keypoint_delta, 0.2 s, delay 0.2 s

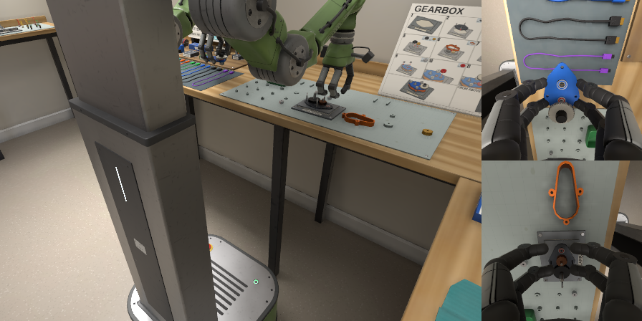R 263 338 842, 0 100 0, -64 0 -77, 29, tips 18 -25 130, 18 19 130, -18 19 130, -18 -19 129. L -100 304 1154, 0 100 0, 65 0 76, 42, tips 18 29 146, 18 -29 146, -18 -28 146, -18 28 146. Base. Camera 1246, -1 55 83, 100 2 0

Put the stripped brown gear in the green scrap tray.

R495500506496500496502500503t500504501i500502501m500502501r500498501 L500500500491499488510499511t500483495i502524492m502522493r502479493 B500500500
